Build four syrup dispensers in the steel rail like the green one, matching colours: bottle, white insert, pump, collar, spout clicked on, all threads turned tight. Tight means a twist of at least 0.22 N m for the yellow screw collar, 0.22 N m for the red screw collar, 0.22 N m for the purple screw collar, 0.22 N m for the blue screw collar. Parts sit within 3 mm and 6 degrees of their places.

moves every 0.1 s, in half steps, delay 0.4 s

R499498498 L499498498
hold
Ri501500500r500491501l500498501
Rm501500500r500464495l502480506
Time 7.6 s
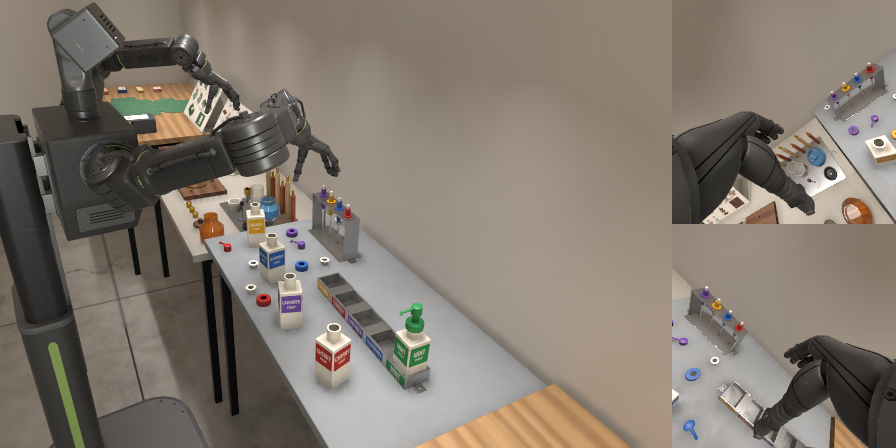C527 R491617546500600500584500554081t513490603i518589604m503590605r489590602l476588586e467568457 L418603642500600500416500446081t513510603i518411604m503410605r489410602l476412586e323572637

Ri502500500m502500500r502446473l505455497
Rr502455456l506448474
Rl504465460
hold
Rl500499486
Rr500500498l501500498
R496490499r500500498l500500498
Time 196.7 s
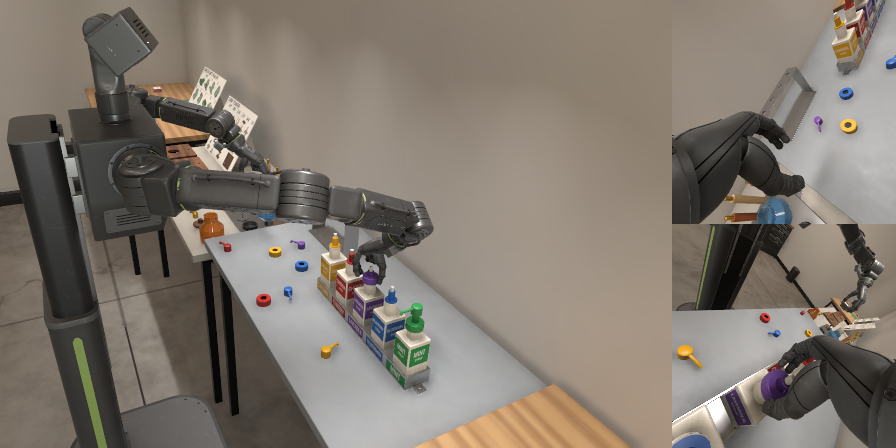C527 R526667510500600500422500562046t513510605i520568606m505568606r492534555l482533550e487596464 L441656629500600500400500505045t512489604i520432605m505432606r492466555l482467550e346602647

R500498498500502500500i500495500
R499498498t499505500i500494500m500494500
R499498498500500500500t499504500i500494500m500494500
R499498498500500500500t500501500i500494500m500499500
R498500500500510500500t500503499i500498499m500498499
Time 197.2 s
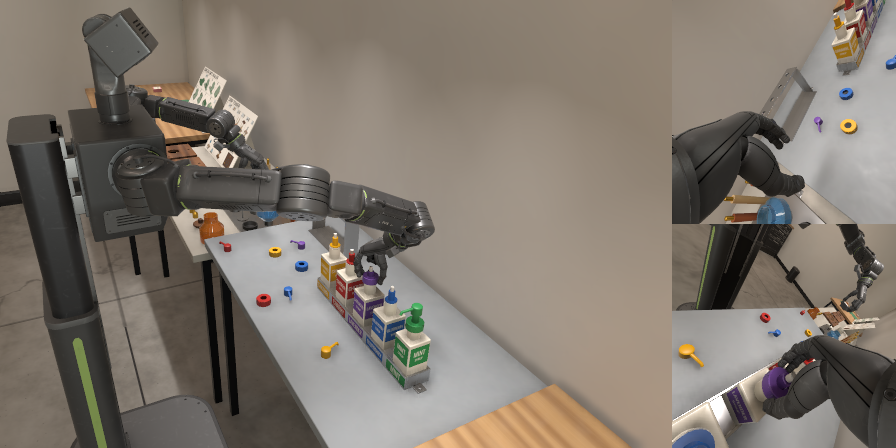C527 R527667510500600500422500562039t513513605i520565606m505564606r492534555l482533550e487594466 L441656629500600500400500505045t512489604i520432605m505432606r492466555l482467550e346602647

R499502498500548500500t501510498i499497499m500496498r500500499l500500499e492512447
R499502498500590500500t501516497i499495499m500493498r500500497l500500498e477518398
R499500496500620500500t502516497i499493499m500492498l501500498e460524367
R501498494500632498500i499492498l501500498
R503498495500636498500m500491497r500500498l501501498e449498393
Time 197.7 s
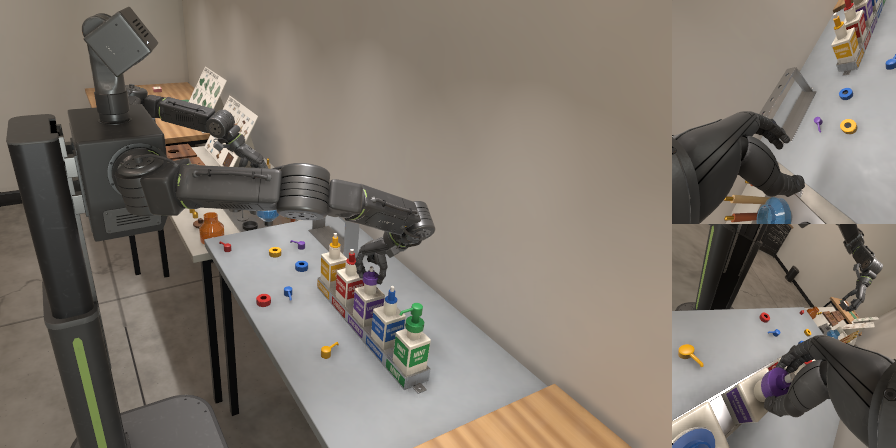C527 R527667510500600500424500565034t513514605i520561605m505561606r492534555l482533550e487594464 L441657629500600500400500505045t512489604i520432605m505432606r492466555l482467550e346602647

R503498497500634498500r500500498l500500498
R500498498502622499500r500500498l500500498
R498498500504606499500e481464475
R496500499504594499500i499493499m500492498r500500498l500500498e488486483
R496500499502596500500e491512486
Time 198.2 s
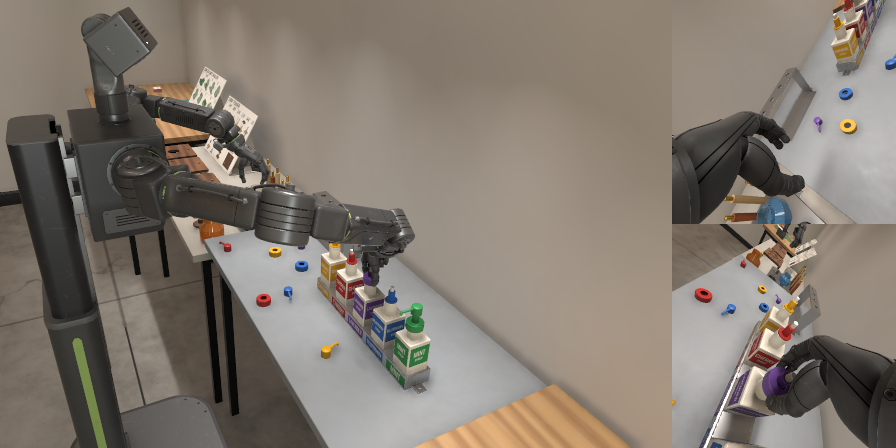C527 R528667509500600498502502600032t513516604i520560605m505561605r492534552l483534547e478595439 L441656628500600500400500505045t512489604i520432605m505432606r492466555l482467550e346602647

R497500497500602498500e498534491
R499498496500612498500r500501498l500501499
R501498494501624496500
R501500496500632498500e537506560
R499500498499636498500e547494587
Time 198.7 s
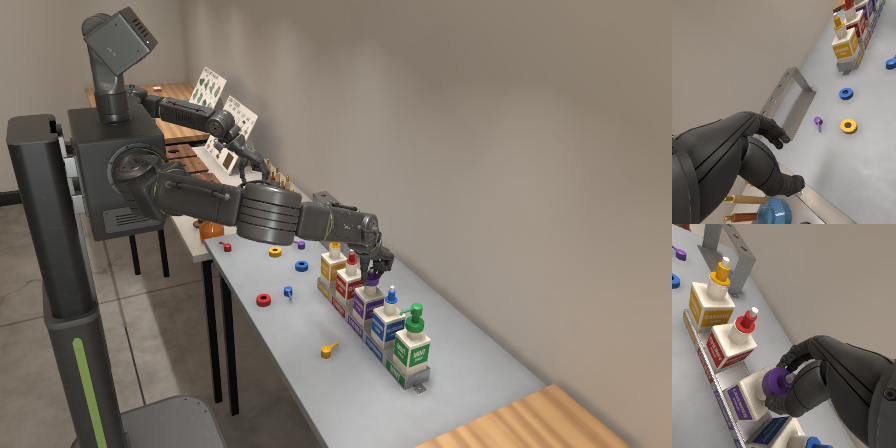C527 R527667509498600499571502570032t513516604i520560605m506561605r492534549l482533544e474593435 L441657629500600500400500505045t512489604i520432605m505432606r492466555l482467550e346602647

R499498498499614498500t501508499i499496499m500496499
R499498498497574497500t500501500i499500500m500499500
Rt500499500i500501500m500501500
R497498497498508501500t500499500i500502500m500502500
R497500495500498502500t500498500i500502500m500502500
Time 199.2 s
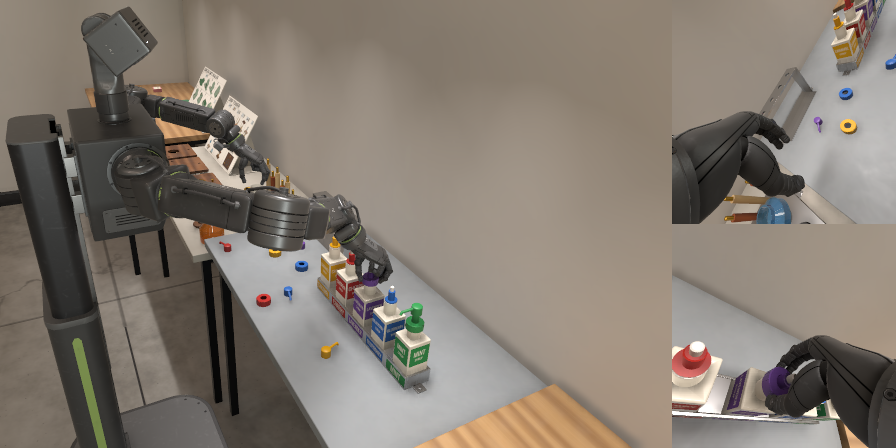C527 R527667509499600501599501486032t513516604i520560605m506561605r492535548l482534544e481595446 L441657628500600500400500505045t512489604i520432605m505432606r492466555l482467550e346602647

R499500498500494500500t500498500i500503500m500503500
R500500498500472500500t500496500i500506500m500505500r500499503l500500501
R500500500500430500500l501498503e478496454
R500498500500394500500i500503500l500499504
R498498500500372500500t500499500r500500505
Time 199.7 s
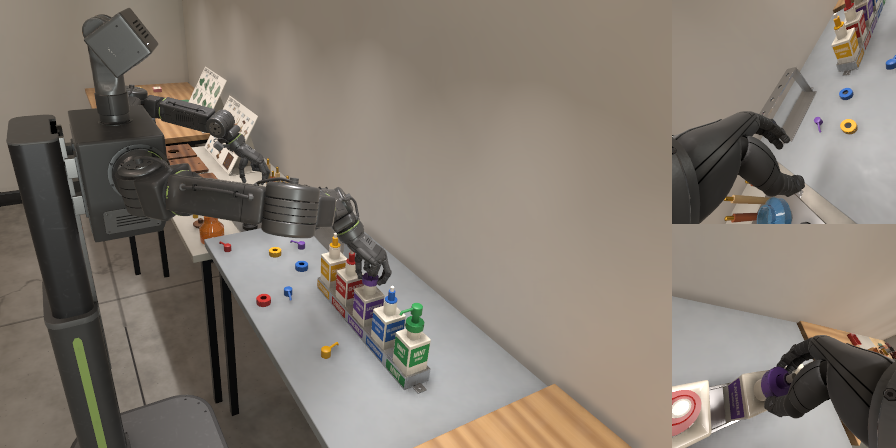C527 R527667508500600500594500466038t513513605i520563605m506563606r492535548l482534544e482595449 L441656628500600500400500505045t512489604i520432605m505432606r492466555l482467550e346602647

R499498498502370500500t500501500l500500502
R500498500502376500500t500501500
R500498500502386499500l500500501
R502496500502394499500r500500501l500500501e494510490
R502496500502398499500l500500501
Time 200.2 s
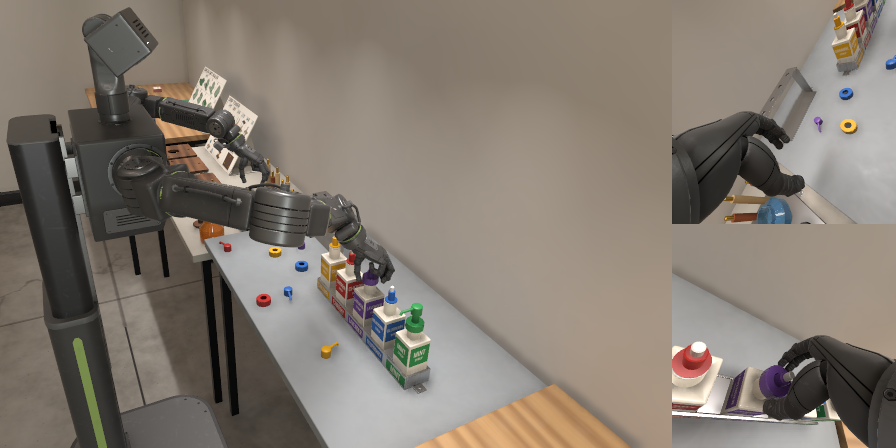C527 R527667509499600499597501526046t512510605i520568605m506568606r492533552l482533547e476595437 L441656628500600500400500505045t512489604i520432605m505432606r492466555l482467550e346602647

R501496502504396499500l500500501
R499496504504384499500l500500501
R499496506504372501500
R497496505504366501500e546528585
R495496505504374501500
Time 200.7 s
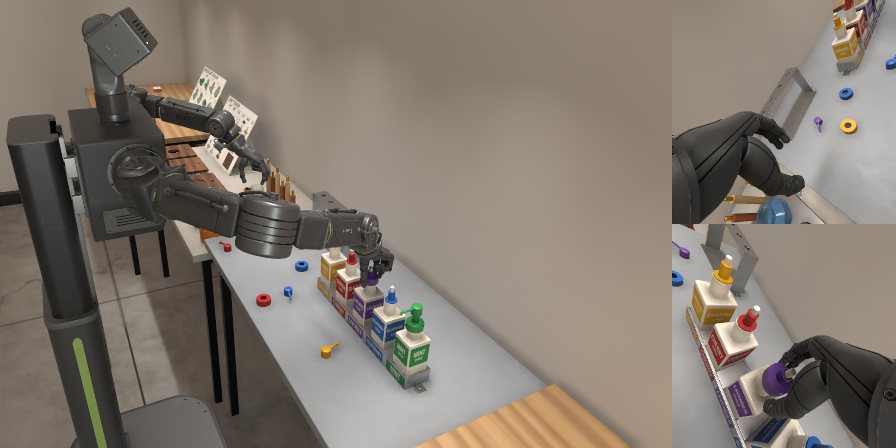C527 R527668508499600498547502588045t513511605i520568605m506568606r492534555l482533549e475598435 L441656629500600500400500505045t512489604i520432605m505432606r492466555l482467550e346602647

R495496503504400501500
R496498501502428500500
R494500499500444500500e519500558
R494500501498450500500e521468567
R494500501498452500500t500501500i500499500m500498500e523438586 Le503500503
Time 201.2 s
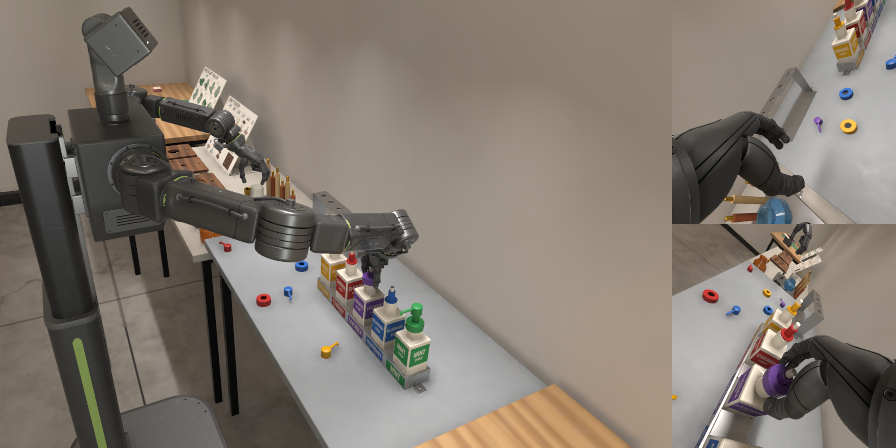C527 R528667509500600500459500591045t513511605i520568605m506568606r492534555l482533550e483604450 L442656628500600500400500505045t512489604i520432605m505432606r492466555l482467550e346602647

R500496500498462500500t500505500i500495500m500494500e516432586
R503494497499478498500e510450562
Rt500505500i500495500m500494500
Rt500499500i500495500m500494500
R497500495500504500500i500495500m500499500
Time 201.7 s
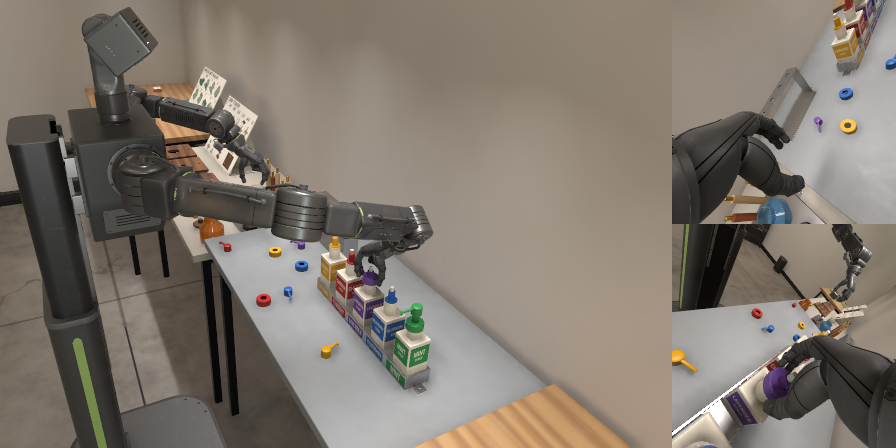C527 R526668510499600501425499566044t513511605i520568605m506567606r492534555l482533550e487597464 L441656628500600500400500505045t512489604i520432605m505432606r492466555l482467550e346602647

R497500497500508500500i500495500e500510490
R499500498500538500500t500503500i500499500m500498499e494510455
R499502498500578500500t501510499i499498500m499495499e481516407
R499502496500612500500t501515498i499496499m499492498r500500497l501500498e466518375
R501500494500630500500t502516497i499493498m499491497e452522365
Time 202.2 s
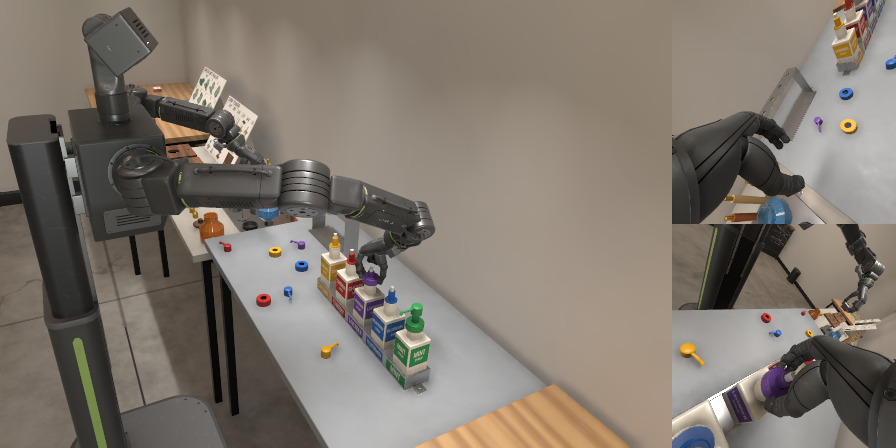C527 R527667510500600500422500562036t512512605i520560605m506561606r492534555l482533550e487594467 L441656628500600500400500505045t512489604i520432605m505432606r492466555l482467550e346601647

R503496495500634498500
R503498495500636498500r500500498l501500498e455494411
R500498498502626499500t501514497r500500498
R498498500502610499500m500492498r500500498l500500498
R496498499502596499500e487470485
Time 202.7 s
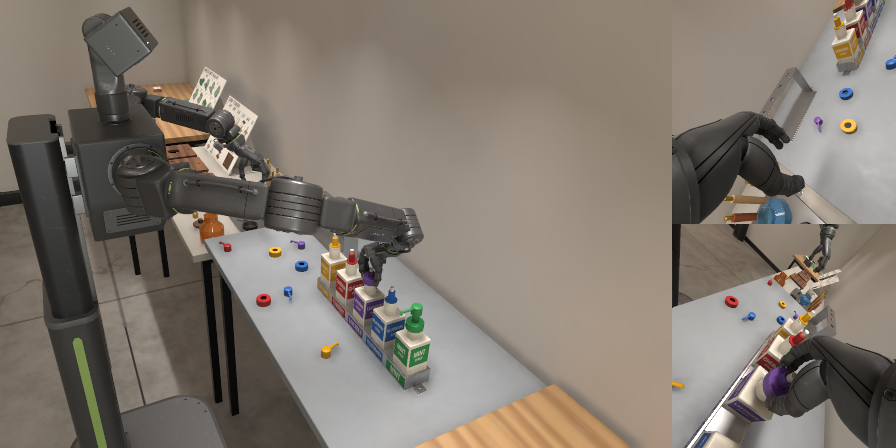C527 R527668509499600498475501597032t512515605i520560605m505560605r492534553l482533548e480596444 L441656628500600500400500505045t512489604i520432605m505432606r492466555l482467550e346601647

R496498499502594499500r499500498l500500498e491494487
R496498499502598499500
R499498498502604499500
R501498496500616498500r500501498l500501499
R501498496500626498500
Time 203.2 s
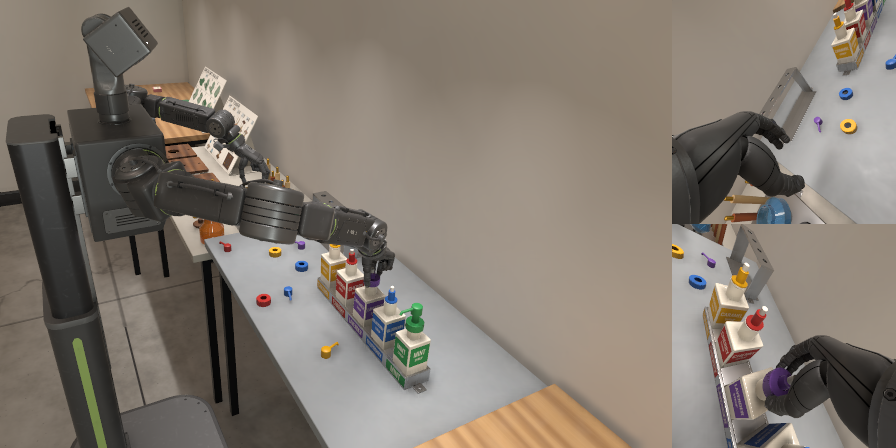C527 R527668509499600498556502583032t512515604i520559605m505560605r492533550l482533546e475591436 L441657629500600500400500505045t512489604i520432605m505432606r492466555l482467550e346602647

R500498498499634498500
R498498500499626498500e544502584
R496498499499588498500r500501499l500501499
hold
hold
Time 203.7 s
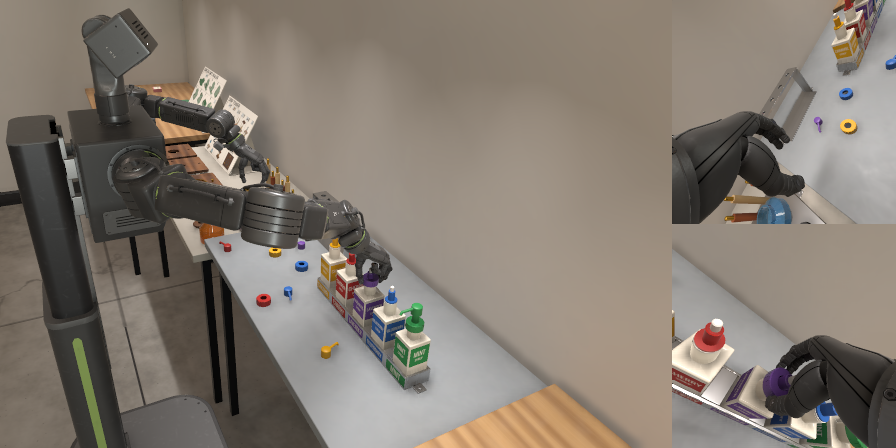C527 R527668508499600500599501515032t512515604i520559605m505560605r492534548l482534544e478594441 L441656628500600500400500505045t512489604i520432605m505432606r492466555l482467550e346602647

R499498496498504500500
hold
hold
R498498500
Rt501510498i499496499m500494498r500501500
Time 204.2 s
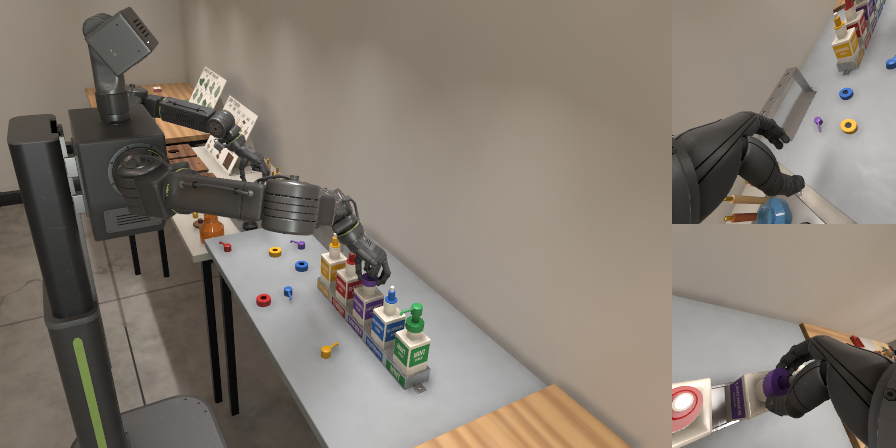C527 R527668508500600501595500467032t512515604i520559605m505560605r492535547l482535543e482594449 L441657629500600500400500505045t512489604i520432605m505432606r492466555l482467550e346601647

R498498500500502500500t500503500i500499500m500498500
Rt500499500i500501500m500501500r500499500
Rt500499500i500502500m500502500r500499500
R499498498500498500500t500499500i500502500m500502500
R499498498500496500500t500498500i500503500m500502500
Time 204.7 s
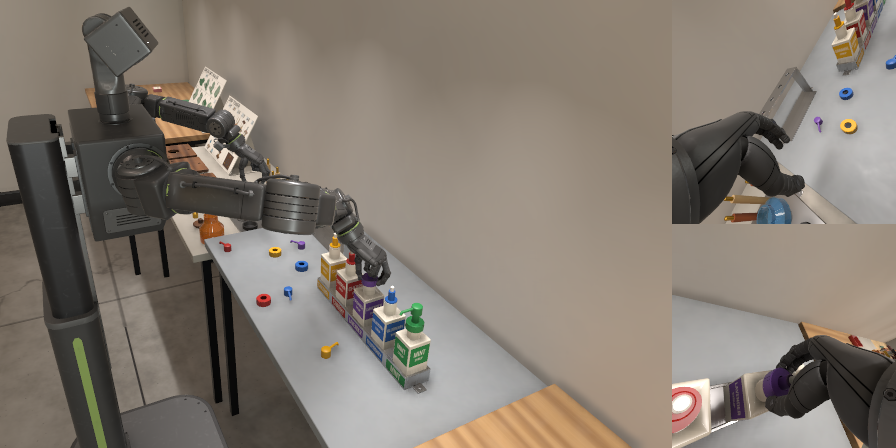C527 R527668508500600500594500467033t512514604i520559605m505560605r492536547l482535543e482594449 L441657629500600500400500505045t512489604i520432605m505432606r492466555l482467550e346601647

R499498498500484500500t500495500i500506500m500506500r500500501l500500501
R499500498500446500500i500507500r500499505l500499503
R500500500500406500500t501499500i500505500r500500504
R500500500502376500500i500502500r500499503l501498504
R500498500502368500500r499501503l500500503
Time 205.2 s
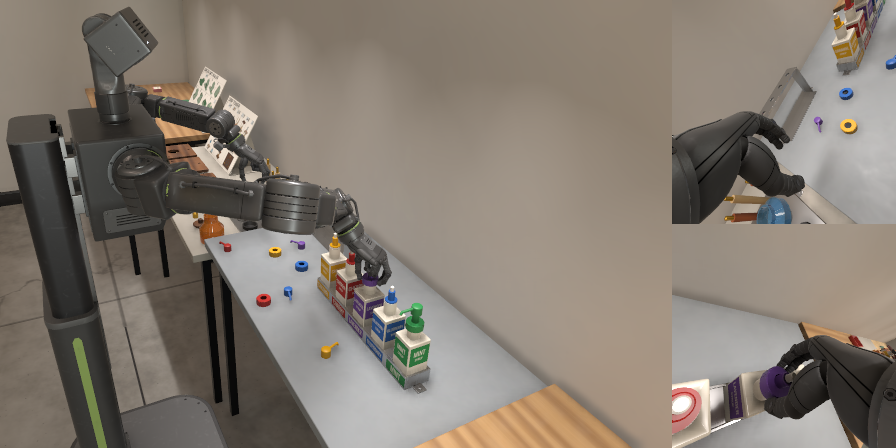C527 R527667508500600500595500469040t512511604i520564605m505564606r492535547l482535543e482594449 L441657629500600500400500505045t512489604i520432605m505432606r492466555l482467550e346601647

R499498498502374500500
R500498500502386499500r500500503l500500501
R502496500502394499500r500500502l500500501
R504496501502400499500e499524496
R502494500502402499500r500500501l500500501
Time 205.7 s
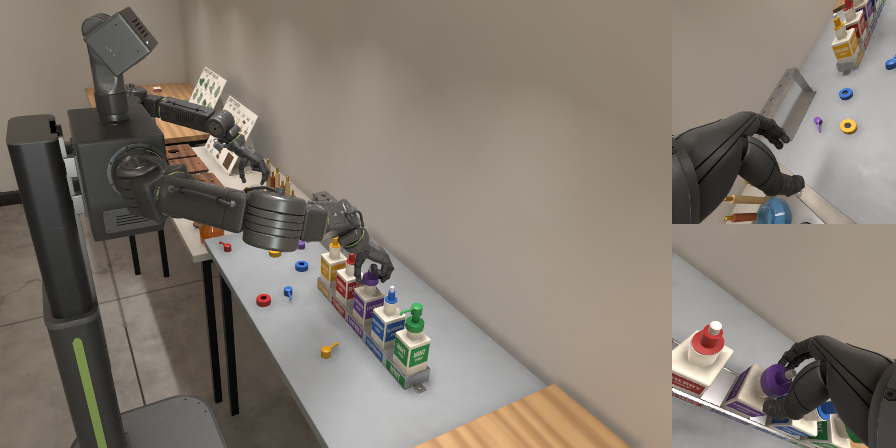C527 R527668509498600499588502547046t513510604i520568605m505568606r491534553l482534548e475595436 L441656628500600500400500505045t512489604i520432605m505432606r492466555l482467550e346601647

R500498502504394499500l501499501
R497498503504380501500
R497498505504368501500
R495496505504362501500t500501500i500499500m500499500e549524598
R495496505504388501500t500505500i500495500m500494500
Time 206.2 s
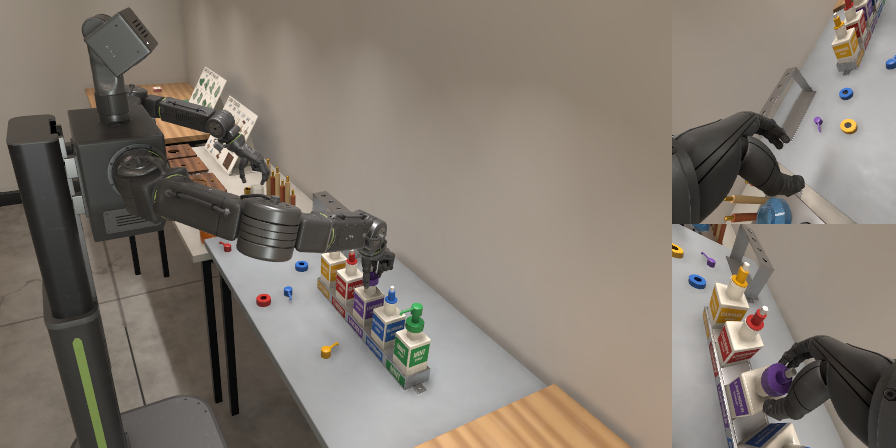C527 R528668509500600498532502595046t513510604i520568605m505568606r492534555l482533549e475599435 L441656628500600500400500505045t512489604i520432605m505432606r492466555l482467550e346602647

R495496503502430500500
Rt500505500i500495500m500494500
R497498497499494498500t500504500i500495500m500494500
R497498497499504498500t500504500i500495500m500499500
R499498498500506500500t500501500i499500500m500499499
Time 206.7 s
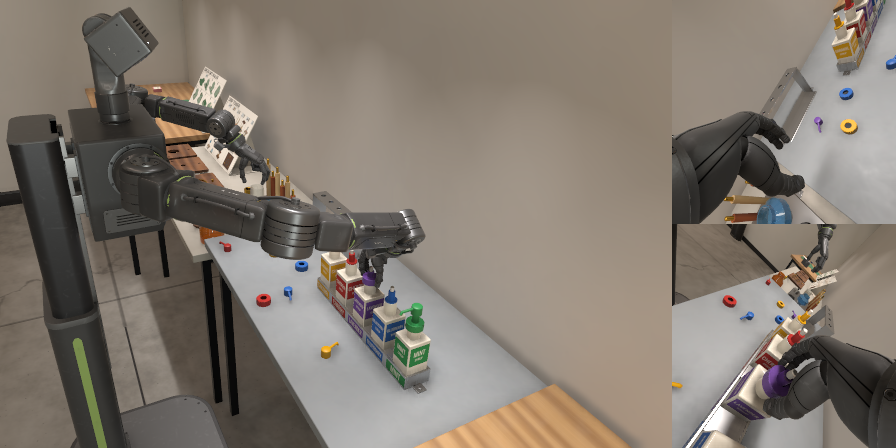C527 R527668510499600500449499586038t513513604i520565605m505564606r492534555l482533550e483604451 L442657629500600500400500505045t512489604i520432605m505432606r492466555l482467550e346601647

R499500498500532500500t500507499i499499500m500497499r500500499
R500500498500572500500t501513498i499496499m500493498r500500497l500500498
R499500496498608500500t502515497i499493499m500492498
R499498494500626500500l501500498e460470418
R499498494500626498500t502515497i499491498m499490497r500500498l501500498
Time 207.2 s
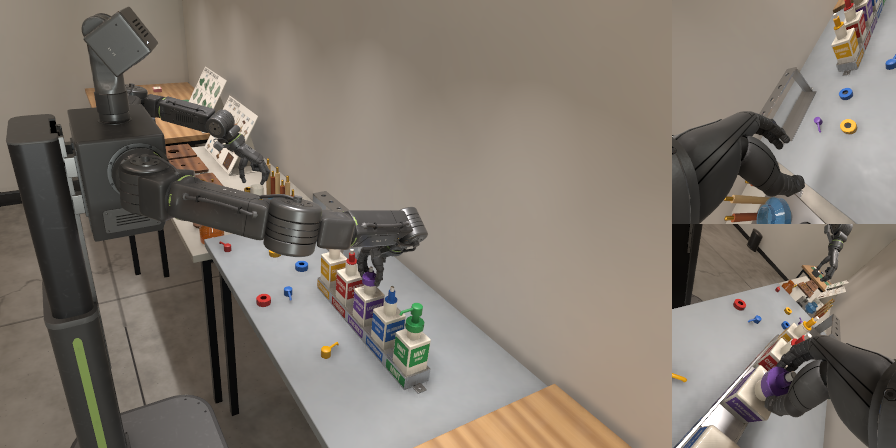C527 R527668510500600500451500587035t512515605i520563605m505562605r492534555l482533550e483604450 L441656629500600500400500505045t512489604i520432605m505432606r492466555l482467550e346601647

R499500498502618499500r500500498
R496500499502608499500t502514497r500500498l500500498
R496500499502604499500
R496500499502602499500t502515497m500492498r500500498l500500498
R497498497502610499500
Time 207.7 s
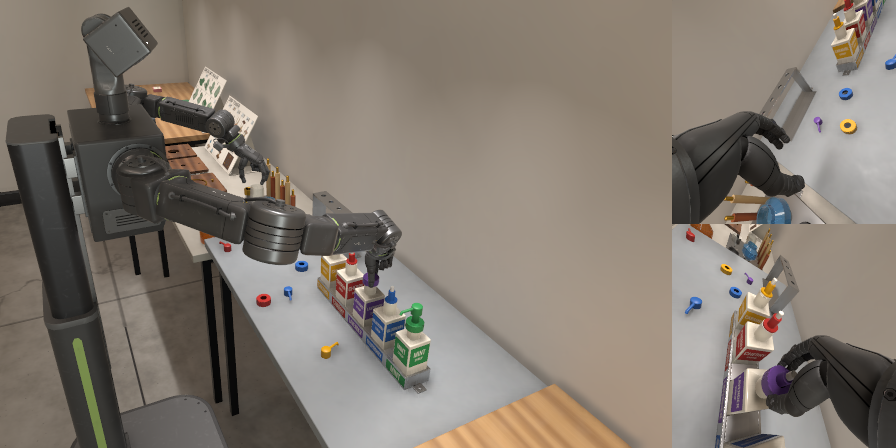C527 R528668509500600498532502595032t512517604i520562605m505560605r492534552l483533547e475598436 L441656628500600500400500505045t512489604i520432605m505432606r492466555l482467550e346601647

R499498498502620499500
R499498498500628498500r500501498l500501499
R500500498500632498500
R499498498499610498500t501508499i500496500m500496499r500500499
R498498500499572498500t500501500i499500500m500500499r500499501l500499501e525500549
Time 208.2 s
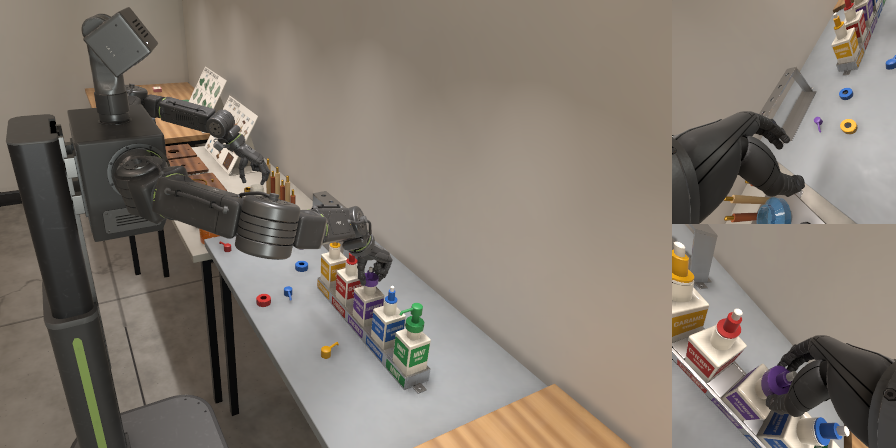C527 R527668509499600500590501544032t512517604i520562605m505560605r492534549l482533544e475597435 L441656628500600500400500505045t512489604i520432605m505432606r492466555l482467550e346601647

Rt500499500i500501500m500501500
R497500497498508500500t500498500i500502500m500502500
R497498497500498500500t500498500i500502500m500502500
R499500498500494500500t500497500i500503500m500503500
R500498498500472500500t500496500i500504500m500506500r500500502l501500501
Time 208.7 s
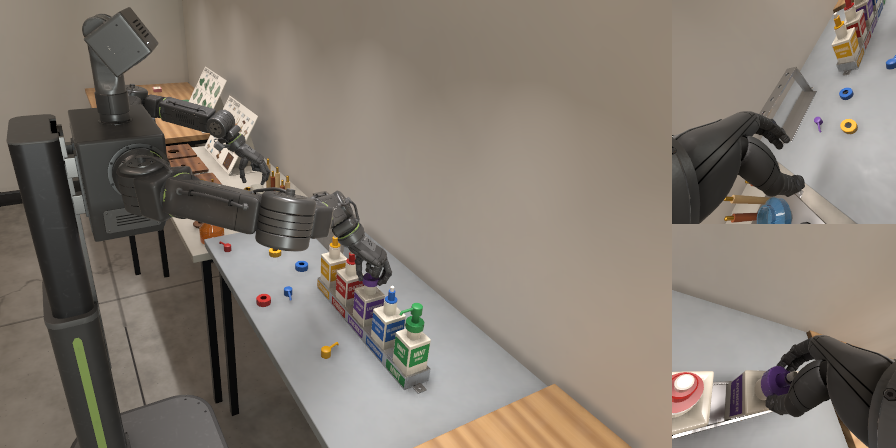C527 R527668509500600500597500476034t512515605i520563605m505561605r492533549l482533544e481598445 L442657629500600500400500505045t512489604i520432605m505432606r492466555l482467550e346601647

R500500500500432500500l501499502
R500498500500396500500t501498500r500501504l500501503e465496440
R498498500500376500500l500500503
R499498498500374500500r500500503
R498498500502382500500
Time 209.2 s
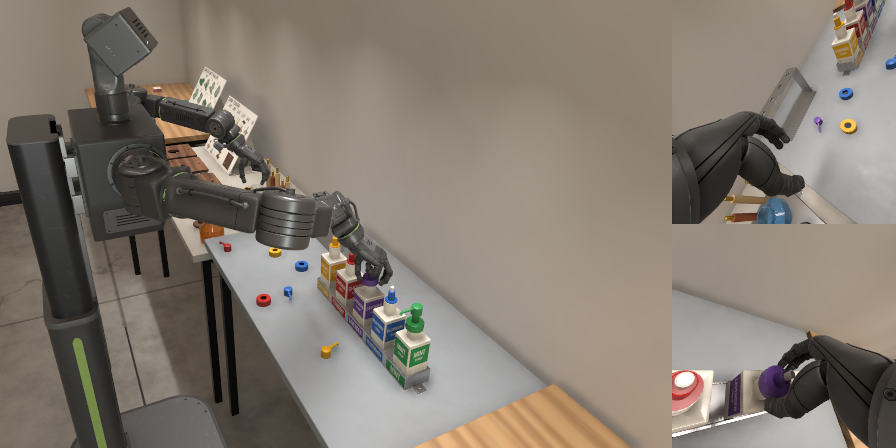C527 R527668509500600500600500491043t512511605i520567605m505567605r492533551l482532546e480598443 L442657629500600500400500505045t512489604i520432605m505432606r492466555l482467550e346601647

R500498500502392500500r500500502l500500501
R504496501504398499500l500500501
R504496501504400499500
R501498502504396499500l500500501
R498498501502384499500
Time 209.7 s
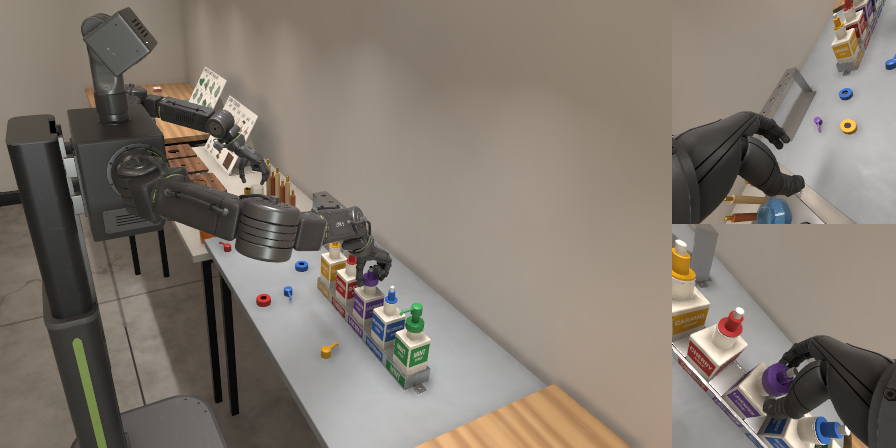C527 R527668509498600498571502571045t513510605i520568605m505568605r492534554l482532549e474597434 L441656628500600500400500505045t512489604i520432605m505432606r492466555l482467550e346601647

R495498503502374499500
R495496505504368501500
R495496505504382501500t500504500m500495500e542518592
R495498503502422500500t500505500
R496498501500462500500m500495500
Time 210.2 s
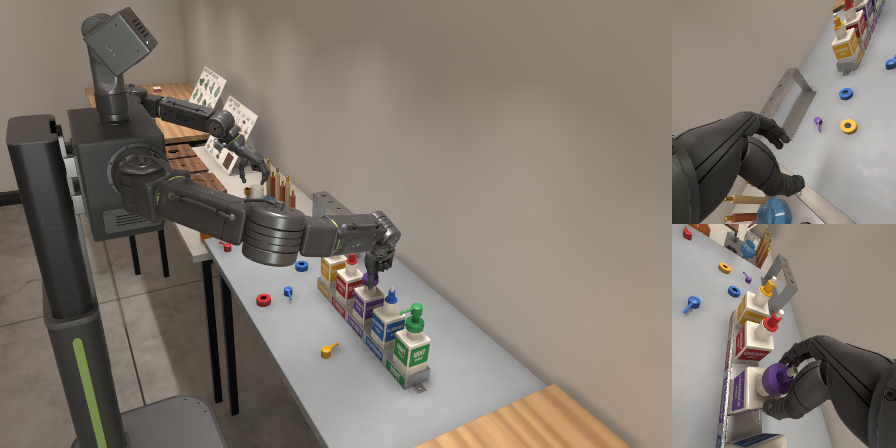C527 R528668509500600498498502600045t513510605i520568605m505568605r492534555l482532550e478602439 L441656628500600500400500505045t512489604i520432605m505432606r492466555l482467550e346601647

Rt500505500m500495500
R497498497498500500500t500504500m500495500
R499498498500504500500t500500499m500499500
R500500498500522500500t500505499i500497500m500497499
R500500498500560500500t501511498i500494500m500495498r500500498l501501498
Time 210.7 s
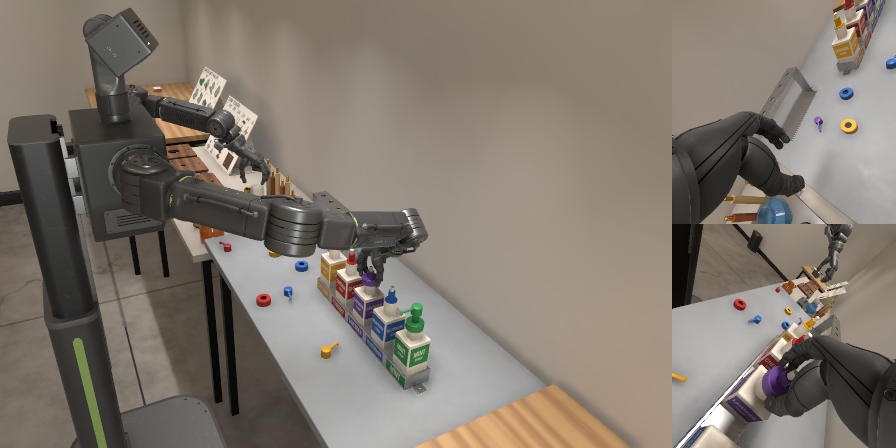C527 R527668510500600500446499584038t513515605i520568605m505563605r492534555l482532550e483605451 L441657629500600500400500505045t512489604i520432605m505432606r492466555l482467550e346602647

R501500496498600500500t501515497i499492499m500492497e468480427
R499498494499622498500r500500497
R497498495500628498500t502514497i499494499m500490498l500500498
R497498497502620499500r500500498l500500498
R496498499502610499500r499500498
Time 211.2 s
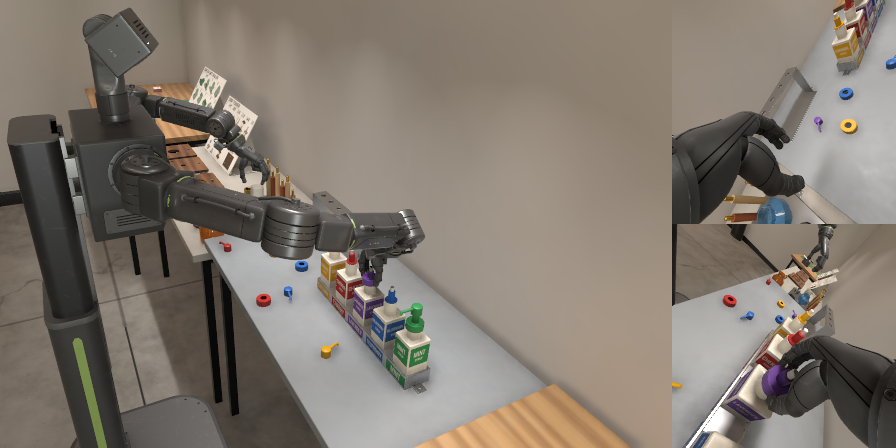C527 R528668509500600499472501596033t512518604i520564605m505562605r492534554l483533549e480603445 L442657629500600500400500505045t512489604i520432605m505432606r492466555l482467550e346601647

R496498499502602499500r499500498l500500498
R496498499502600499500
R496498499502604499500t502514497r500500498l500500498
R499498498502614499500e514504520
R499498498500624498500
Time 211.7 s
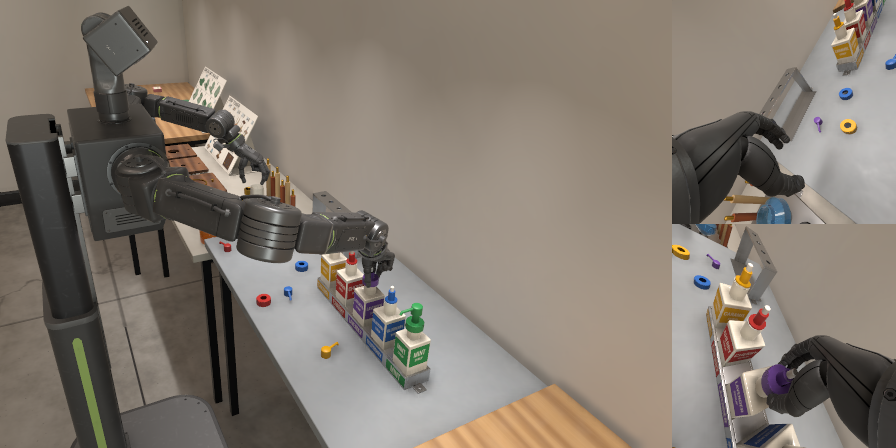C527 R528668509499600498555502583032t512518604i520564605m505561605r492534551l482533546e474597434 L441657629500600500400500505045t512489604i520432605m505432606r492466555l482467550e346601647

R500498498500630498500t502514497r500501498l500501499
R498498500499622498500e543502578
R498498500499586498500
hold
hold
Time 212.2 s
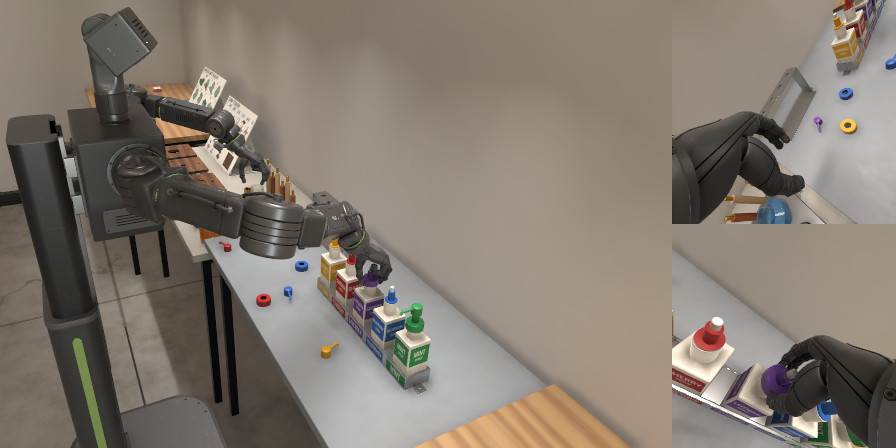C527 R527668508499600500599501514032t513518604i520563605m505561606r492534549l482534544e477597439 L441656628500600500400500505045t512489604i520432605m505432606r492466555l482467550e346601647

Rt502509499i500497500m499493498r500501499l500501499
hold
Rt501507499i500498500m500495499
R498498500500502500500t500502500i500499500m500499500r500499500l500499501
R499498498500504500500t499500500i500501500m501501500r500499501l500499501
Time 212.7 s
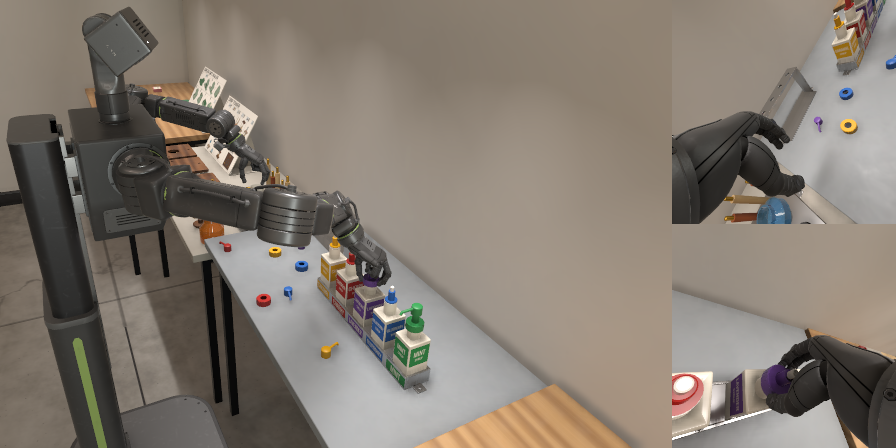C527 R527668508500600500597500477032t513518604i520563605m505561606r492535548l482535543e481597446 L441656628500600500400500505045t512489604i520432605m505432606r492466555l482467550e346601647

R499498498500502500500t500499500m500502500
R499500498500498500500t500499500i500502500m500502500
R499500498500496500500t500498500i500503500m500503500
R498500500500486500500t500495500i500505500m500506500r500500501l501500501
R500500500500448500500t500495500i500503500l500500502
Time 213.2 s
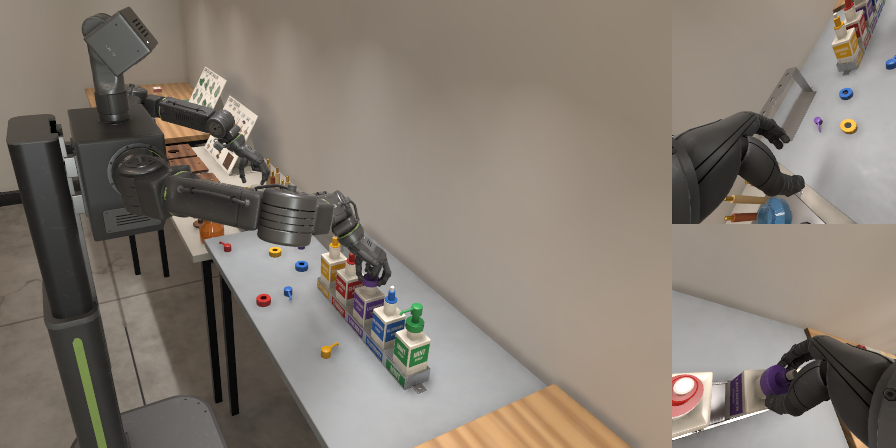C527 R527668508500600500597500476035t513516605i520564605m505562606r492534548l481534543e481597446 L441656629500600500400500505045t512489604i520432605m505432606r492466555l482467550e346601647

R500498500500408500500i500501500r500499505l501499503
R499498498500380500500m500501499r500499504l500499502e460496433
R499498498502372499500l501498503
R498498500502380499500t500501500r500500502
R500498502504388499500r500500502l501499502
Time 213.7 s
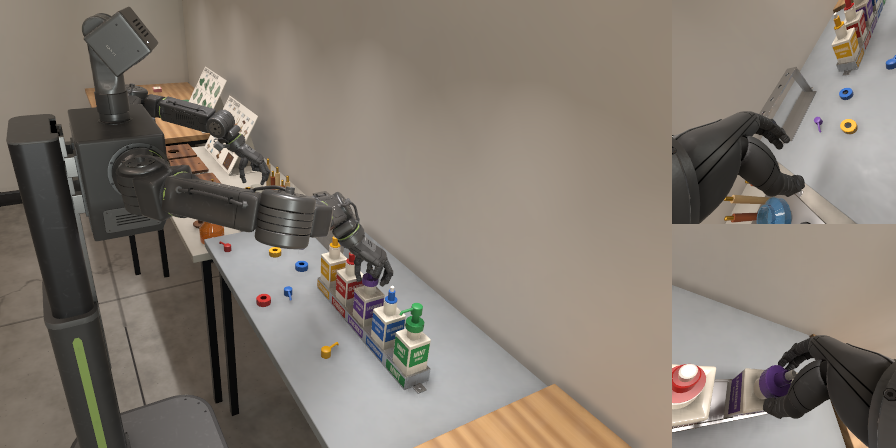C527 R527668509499600499600501501045t513511605i520569605m505568606r492534549l481534545e479598441 L442657629500600500400500505045t512489604i520432605m505432606r492466555l482467550e346601647

R501496502502396499500
R504496501502398499500r500500502l500500501e505524503
R502496500502398499500
R498496501504390501500
R497494503504378501500l500501501
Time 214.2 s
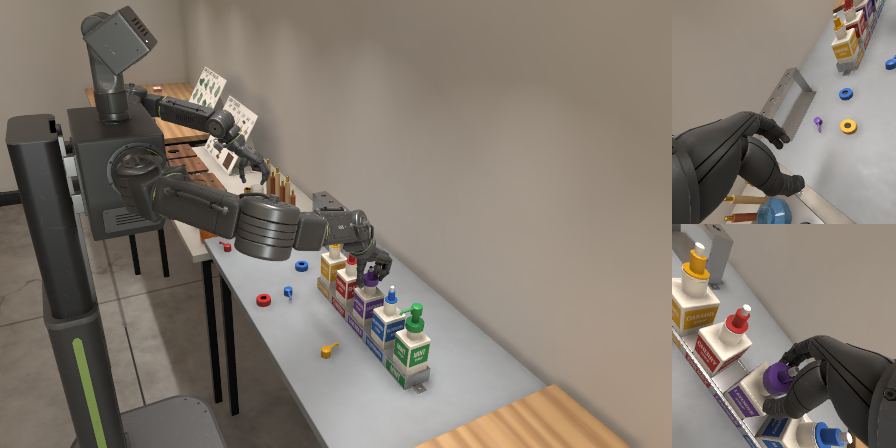C527 R527669509499600498564502577045t513511605i520568605m505568605r492533554l482532548e474596434 L441656628500600500400500505045t512489604i520432605m505432606r492466555l482467550e346601647

R495496505504370501500
R495498505504372501500t500502500i500498500m500498500e547522597
R495498505502406500500t500505500i500495500m500495500
R495498503500446500500
R496498499t500505500i500495500m500495500
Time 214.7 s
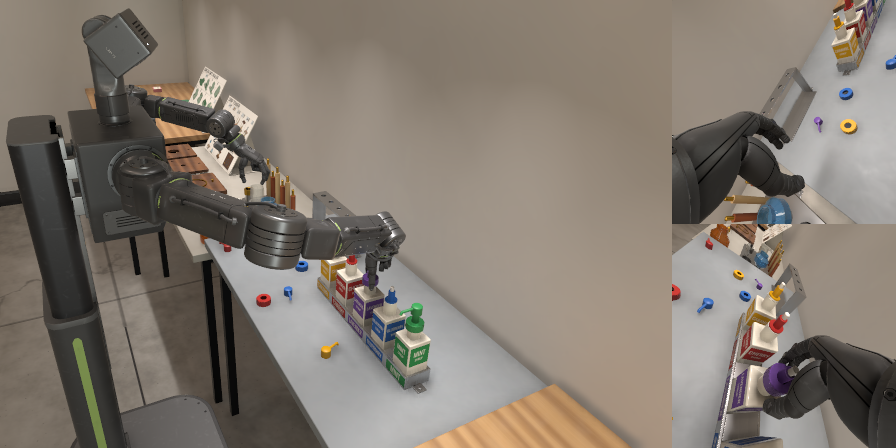C527 R528668509500600499486501599045t513511605i520568605m505568605r492533555l482533550e479604441 L441656628500600500400500505045t512489604i520432605m505432606r492466555l482467550e346602647

R497498497500498500500t500505500i500495500m500495500
R499498498500504500500t499500500i500494500m500495500
R499500498500512500500t500502500i500498500m500499500
R500500498498544500500t500509498i499497499m500497499r500501499l500500499
R501500496498584500500t501516496i499496498m500496498r500500497l500500498e471484433
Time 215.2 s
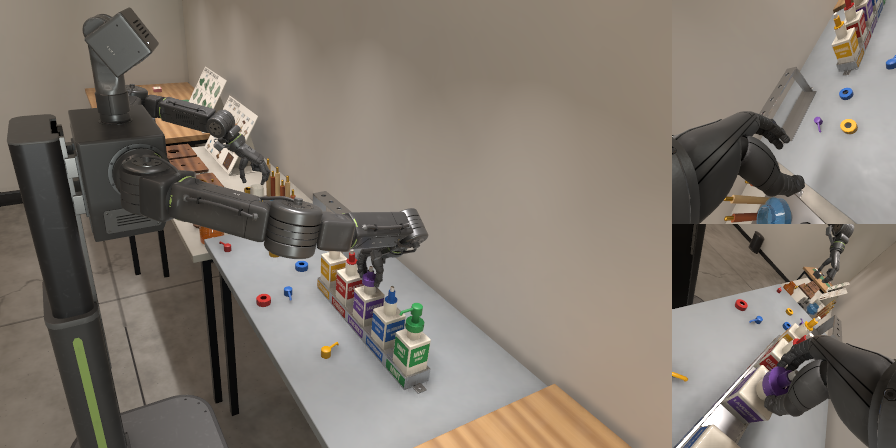C527 R527668509500600500446500584035t513515605i520563606m505563605r492533555l482533550e483605451 L441656628500600500400500505045t512489604i520432605m505432606r492466555l482467550e346601647

R501500496500614498500t502517496i499494498m500493498l501500498
R499500494500628498500i499492499m500491498l501500498
R499498496502624499500i499491499r500500498l501500498e465464440 Le504500501
R499498498502616499500r500500498
R498500500502608499500r500500498l500500498
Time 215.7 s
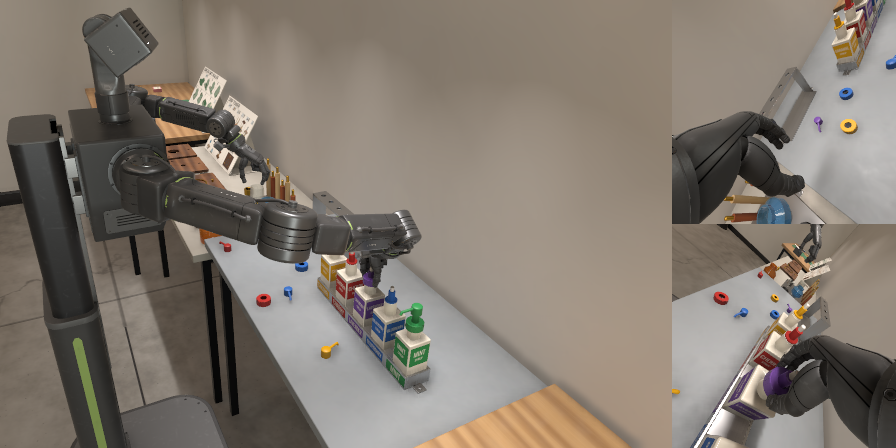C527 R527668509500600499483501599032t512518604i520562605m505563605r492534553l482533548e479603442 L441657629500600500400500505045t512489604i520432605m505432606r492466555l482467550e346602647

R496500499502604500500
R496500499502606500500r500500498l500500498
R499500498500614498500
R499500496500624498500
R501498496500632498500t502515497r500501498l500501499
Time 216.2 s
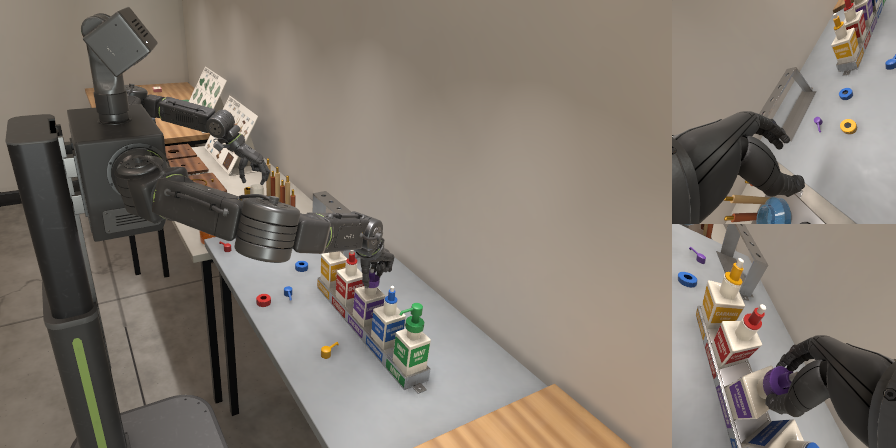C527 R527668509499600499564501577032t513517604i520561605m506562605r492533551l482533546e474597434 L441657629500600500400500505045t512489604i520432605m505432606r492466555l482467550e346601647

R499500498500628498500t502512498i499494499m499493498r500501499e543510572
R499500498499596498500t501505499i500498499m500497499l500500499
R499500498497556497500t500499500i500501500m500501500r500499501l500499501
R497500497498520500500
Rt500499500i500502500m500502500
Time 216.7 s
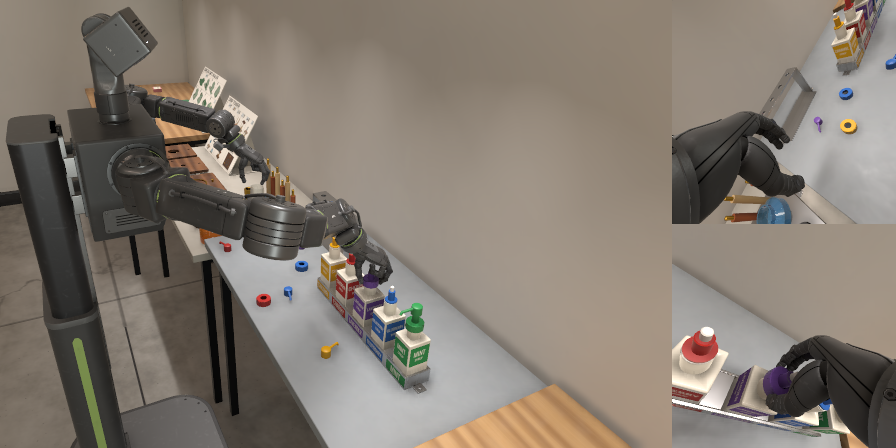C527 R527668508499600501600501499032t513517604i520561605m506562605r492534548l482534544e478599441 L441656628500600500400500505045t512489604i520432605m505432606r492466555l482467550e346601647

R497498497500496502500t500498500i500503500m500502500
R499498498500490500500t500495500i500506500m500505500r500500501
R500498500500456500500i499506500m500504500r500500503l500500501
R500500500500416500500i499504500e473496448
R500500500500384500500t500499500i499501500l500500503
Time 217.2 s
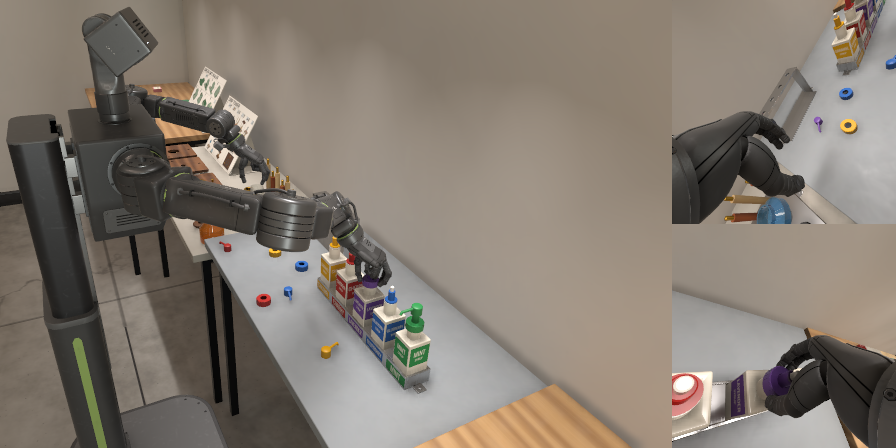C527 R527668508500600500597500476037t513515604i521564605m506564605r492533549l482533545e481599445 L441656628500600500400500505045t512489604i520432605m505432606r492466555l482467550e346601647

R499498498500372500500i500499500r499501503l500500503
R499498498502376500500r499501503
R500496500502386499500l500500502e486486480 Le503500503
R502498500502396499500
R504496501502400499500r500500501l501500501
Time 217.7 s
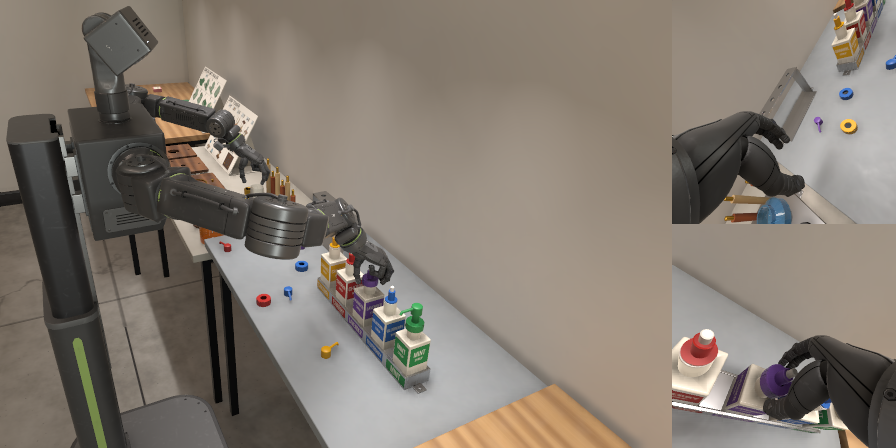C527 R527669509499600499594502534046t513510604i520569605m506568605r492533552l482533547e476598436 L441656628500600500400500505045t512489604i520432605m505432606r492466555l482467550e346601647

R504496501502400499500e511528515 Le502498500
R500496502504390499500 Le500504498
R497498503504380501500l500500501
R495496505504372501500
R495496505504370501500t500501500i500499500m500499500e547522596
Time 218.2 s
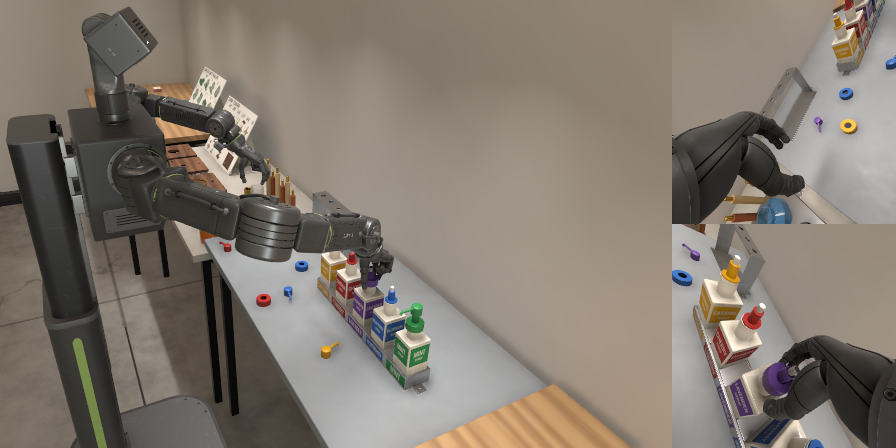C527 R528669508499600498542502591045t513511604i520568605m506568605r491534555l482533549e475598434 L441657629500600500400500505045t512489604i520432605m505432606r492466555l482467550e346601647

R495496505504396501500t500505500i500495500m500495500
R495498503502436500500
Rt500505500i500495500m500495500
R497498497499496498500t500504500i500495500m500495500
R497498495499504498500t500504500i500495500m500495500
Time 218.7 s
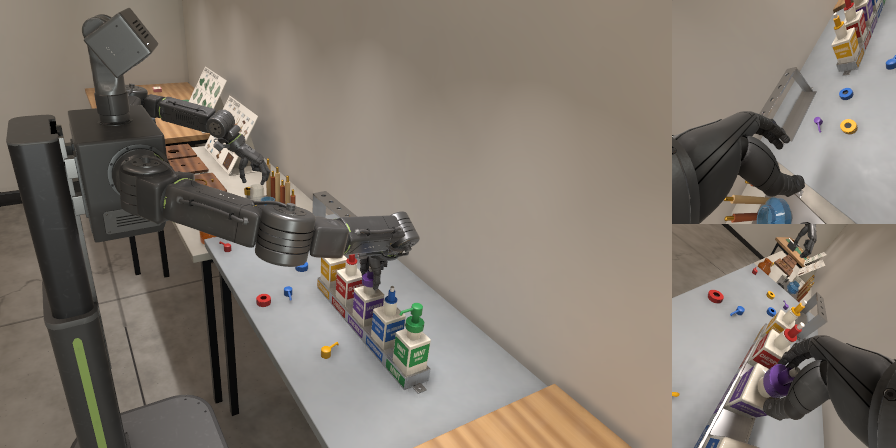C527 R527668509500600500456499590043t513511604i520567605m506567605r491534555l482533550e482605448 L442656629500600500400500505045t512489604i520432605m505432606r492466555l482467550e346601647

R499498498498508500500t500501500i500499500m500499500
R499500498500536500500t501508499i499498500m500497499r500500499l500500499
R500500498500576500500t502514497i499495499m499495498r500500497l501500498e477482443
R499500496500610500500t502516497i499493499m499493498
R499500494500628500500t502516497i499491498m499491497l501500498
